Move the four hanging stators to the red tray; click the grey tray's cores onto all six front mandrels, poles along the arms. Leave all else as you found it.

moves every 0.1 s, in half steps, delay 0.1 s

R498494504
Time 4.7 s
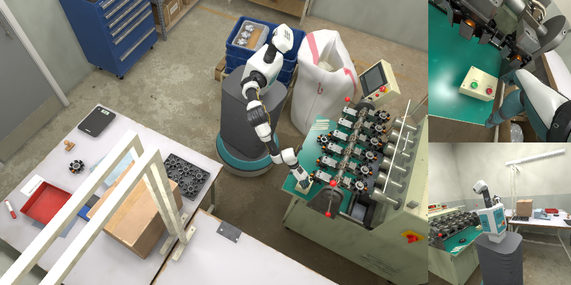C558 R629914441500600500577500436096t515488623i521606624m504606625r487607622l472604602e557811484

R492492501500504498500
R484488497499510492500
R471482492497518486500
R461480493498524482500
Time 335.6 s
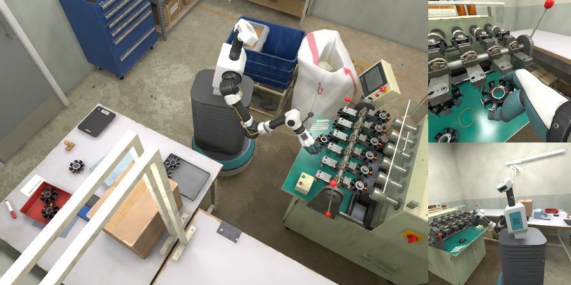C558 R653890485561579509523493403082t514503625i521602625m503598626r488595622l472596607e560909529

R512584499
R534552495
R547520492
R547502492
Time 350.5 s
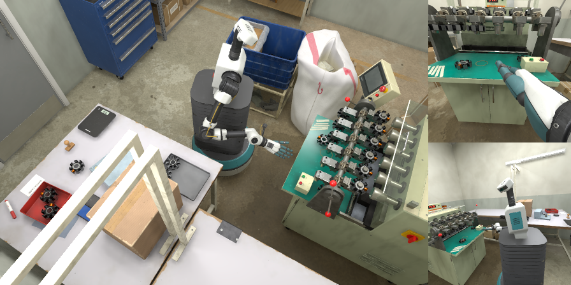C558 R614933510560574530568473432029t561601575i526638604m504651604r482642601l462620589e489907524

Rt493479513i490447525m499432520r502452520l501479513
Rt482466512i493424519m501401489r506410500l509442513
Rt471458501i497433506m502420459r507412462l515423482
Rt472464493m503461452r505448451l512444460
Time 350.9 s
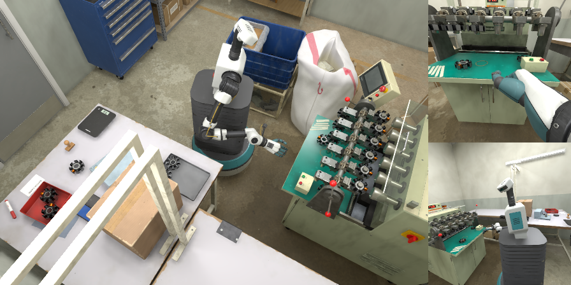C558 R614933510560574530568473432000t542569589i516565628m505553601r488554603l468561600e489907524

Rt480476492l509477463
Rt491489497i500495499l504497484
Rt496497498i501496499r500500494l502500494
R494496497498504502500t498498499i500498499r500500495l501501496
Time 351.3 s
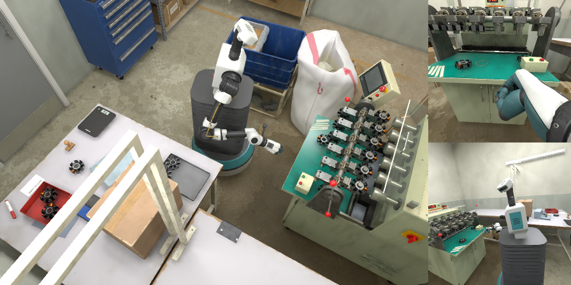C558 R614933510560574530568473432000t523545582i517549625m506544575r490540570l478538563e489907524

R483494487495512506500
R470492480491522511500r500500498
R462488473487528515500l500500499
R457488469485532517500t499500500i500502501
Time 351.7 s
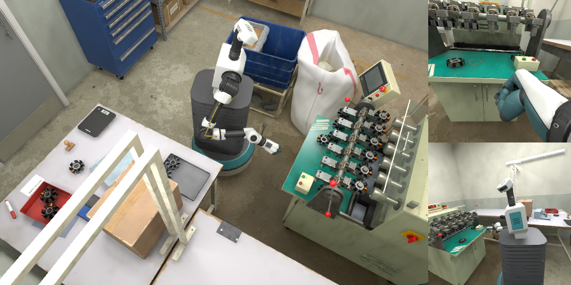C558 R608933505558579519561473425000t522544581i518546624m506544575r490540566l478539560e486904523

R457488467483532517500i500502501
R457490467485532517500
R459488467485532517500
R459488465485534517500
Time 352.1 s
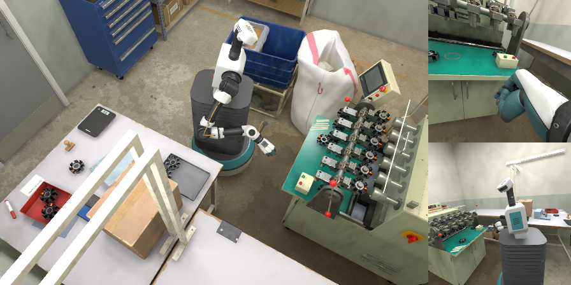C558 R599931498550587498547471416000t521544581i518548625m506544575r490540566l478539559e484904524

R459488467484534519500
R457490467484532519500
R459490467486532519500
R459490465485532517500
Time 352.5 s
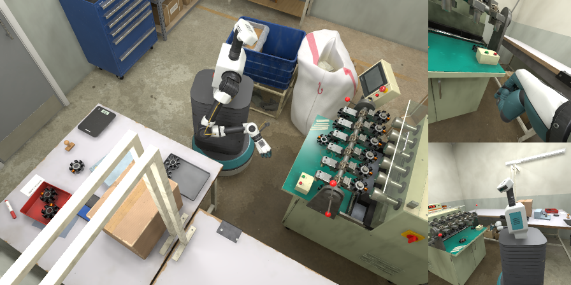C558 R590929490536591479531467411000t521544581i518548625m506544575r490540566l478539559e486907528

R459490465485534517500
R459490467486534519500
R459490467486534519500
R461492465486532519500
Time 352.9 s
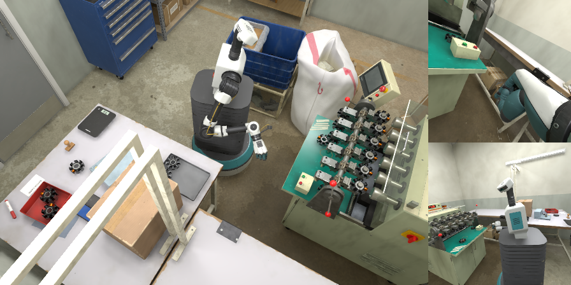C558 R581928482518591464514461409000t521544581i518548625m506544575r490540566l478539559e491911531

R459492465485532517500
R461490465485532517500
R459490465483532517500
R461490463484532519500
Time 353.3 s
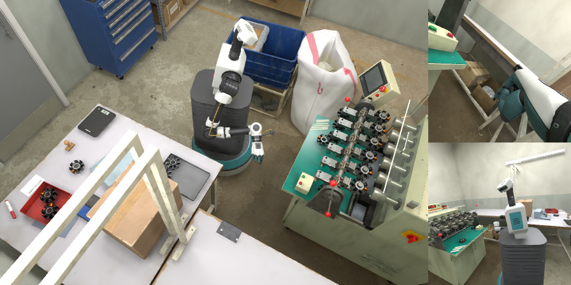C558 R573926474498588453499453412000t521544581i518548625m506544575r490540566l478539559e495912529

R459492463486532519500
R465490467487530517500
R470492472489526513500
R480492482491518509500
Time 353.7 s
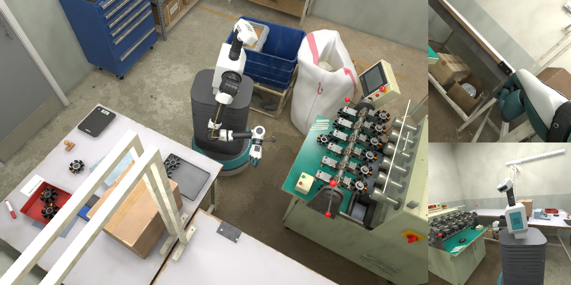C558 R565925467478582448488444418000t521544581i518548625m506544575r490540566l478539559e500912524

R489496493
hold
hold
hold
B501499503
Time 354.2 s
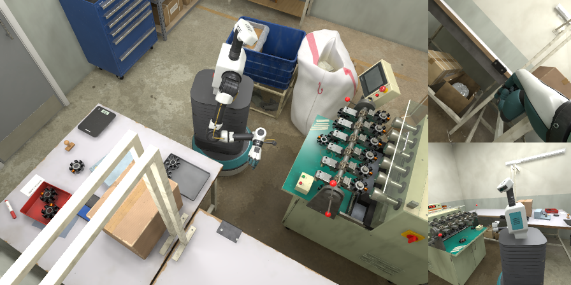C558 R563925466475581447486442419000t521544581i518548625m506544575r490540566l478539559e500912524

B503497513
B507494527
B511491541
B515488554
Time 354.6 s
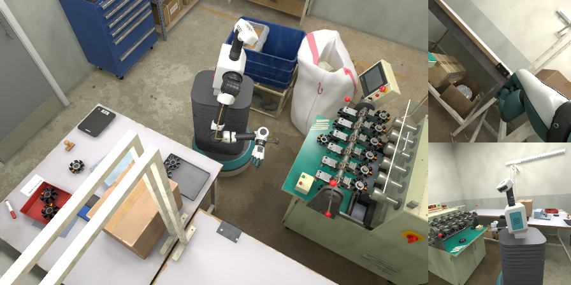C558 R574925467479581445491442419000t521544581i518548625m506544575r490540566l478539559e508912520

B518486564
B520485572
B521484575
B522483579
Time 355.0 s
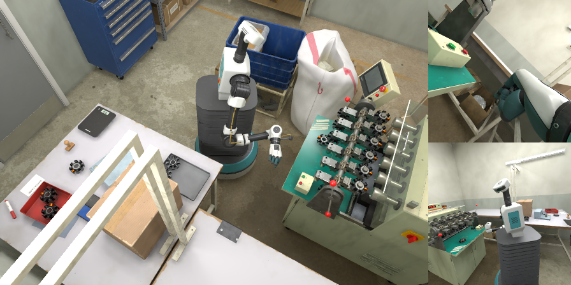C558 R608925472490581442508443419000t521544581i518548625m506544575r490540566l478539559e532912511

B521484577
B520485573
B517487563
R496494502500500500500 B515488554
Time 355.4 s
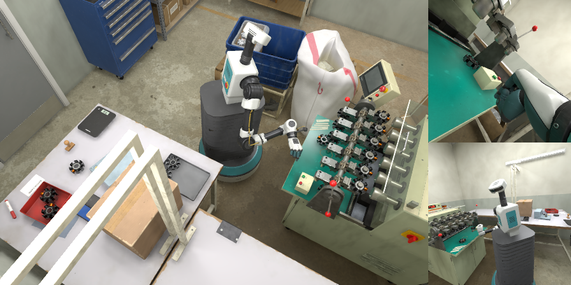C558 R641925485502581441524443422000t521544581i518548625m506544575r490540566l478539559e558912508

R496496502 B512491543
B508494529
B503497514
hold
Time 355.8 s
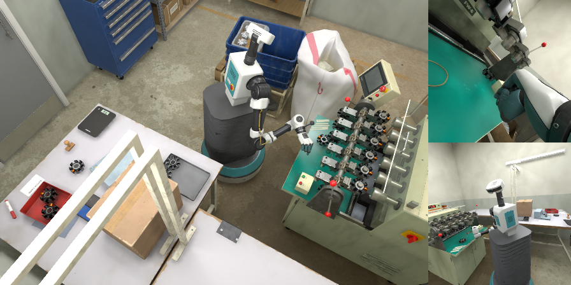C558 R654925493507581442532443424000t521544581i518548625m506544575r490540566l478539559e570912508

hold
hold
hold
hold
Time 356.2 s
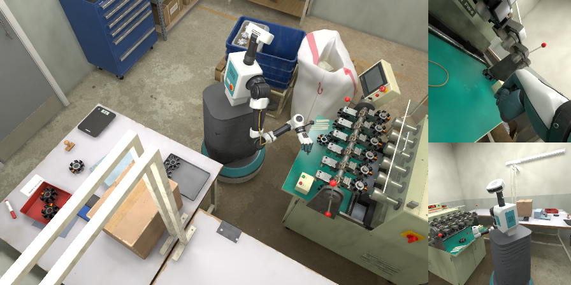C558 R653925493507581442531443424000t521544581i518548625m506544575r490540566l478539559e570912508

hold
hold
R505500486500502498500
R511502467500502496500
R520506448502502496500
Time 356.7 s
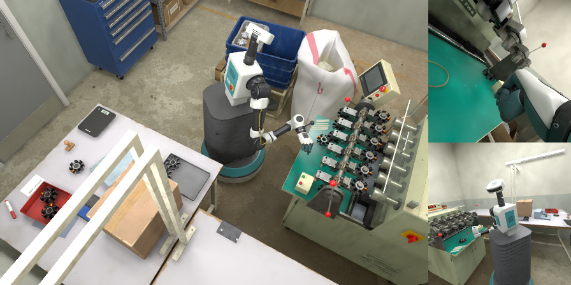C558 R654925491507581442530442424000t521544581i518548625m506544575r490540566l478539559e571910505

R523508440501502494500
R525508436501504494500
R523508436501504494500
R525508436501504494500
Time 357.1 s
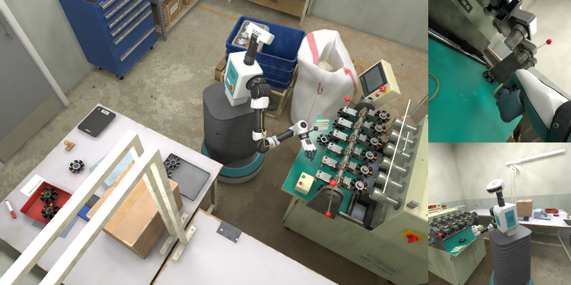C558 R659928479509581442527442423000t521544581i518548625m506544575r490540566l478539559e575900493

R525508438501504492500
R523508436501504492500
R523506436501504494500
R519504442500504496500
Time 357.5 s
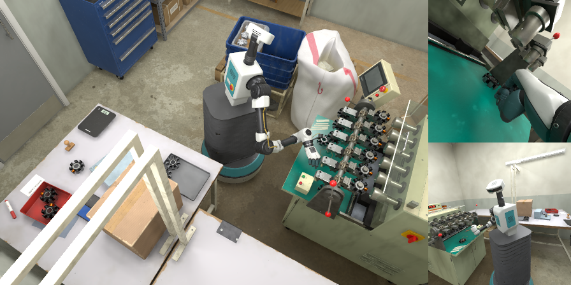C558 R664930465512581443522442421000t521544581i518548625m506544575r490540566l478539559e579891485

R516502449500502496500
R512500455
R508498457
R507496459
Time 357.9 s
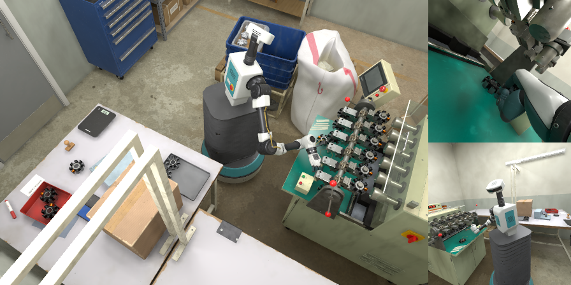C558 R668931455512581443519442421000t521544581i518548625m506544575r490540566l478539559e581886482

R507496461
R507496459498500500500
R507496459
R507496459498500498500
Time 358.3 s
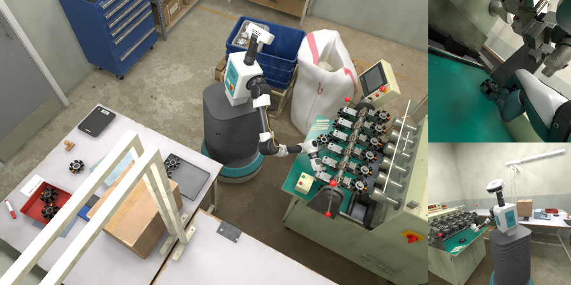C558 R670931447512581443520441421000t521544581i518548625m506544575r490540566l478539559e583881479

R505496459
R505496459498500500500
R505496459498500500500
R505498463
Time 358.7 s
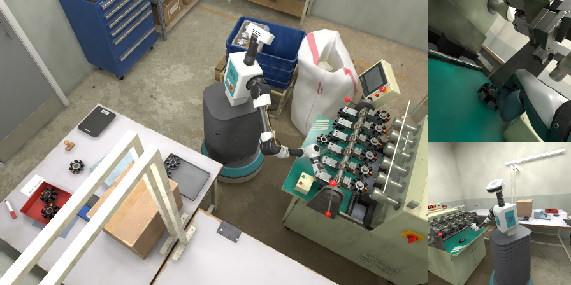C558 R671931438513580442519441422000t521544581i518548625m506544575r490540566l478539559e585878478

R505496469
R502494482
hold
hold
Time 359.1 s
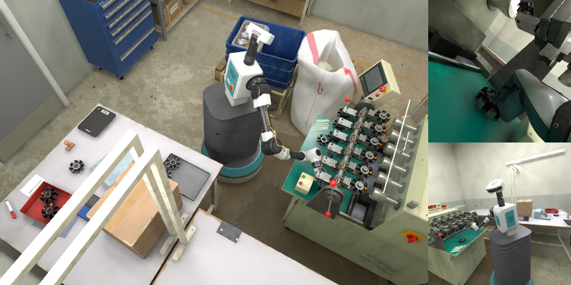C558 R672932432513580442519440422000t521544581i518548625m506544575r490540566l478539559e586878478

hold
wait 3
R496494500
hold
hold
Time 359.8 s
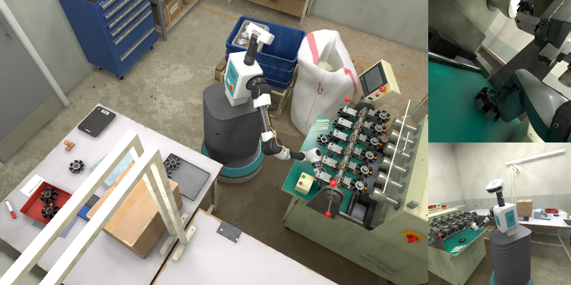C558 R672931432513580442519440422000t521544581i518548625m506544575r490540566l478539559e586877478

hold
R498504502502500502500
R498512500508500501500
R498516500510500503500
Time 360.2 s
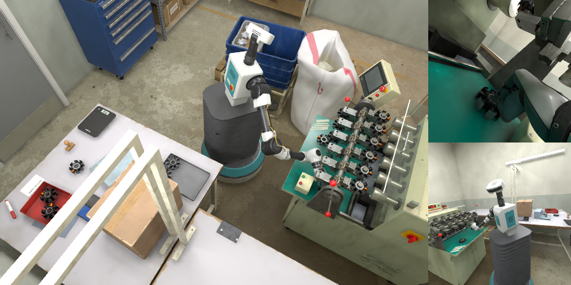C558 R672933433512582444519442421000t521544581i518548625m506544575r490540566l478539559e585878478

R500512500510500503500
R503508510
R506502522504500500500
R507498532
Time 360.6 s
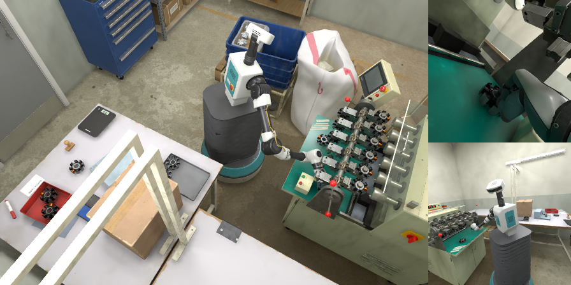C558 R673936434511585448520447418000t521544581i517548625m506544575r490540566l478539559e586880479

R509496535
R511496539
R511496539i500498499
R511496539502500500500i500497499
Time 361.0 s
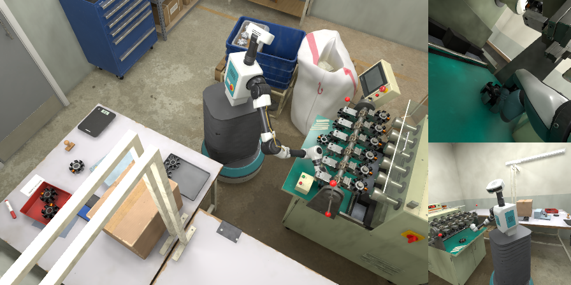C558 R675936441511585448520447418000t521544580i517550625m506544575r490540566l478539559e586886483

R509496539i500497499
R509496539i500498500
R509496539i500496499
R507496538
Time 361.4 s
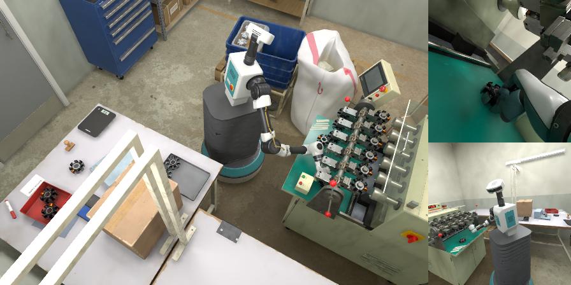C558 R677936449511585449520448417000t521544580i517549625m506544575r490540566l478539559e587891487

R503496540
R497496540i500497499
R492498543502500500500
R487496541
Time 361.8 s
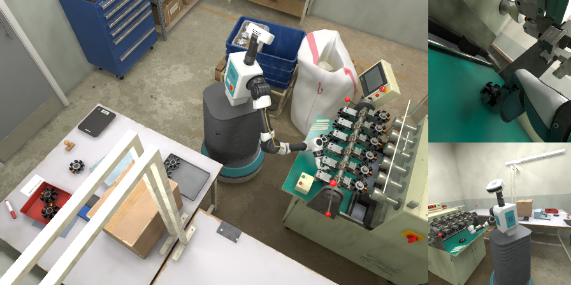C558 R677936457511585449520448417000t521544580i517549625m506544575r490540566l478539559e587896491

R483496540
R479496540i500496499
R475496540502500500500
R475496538
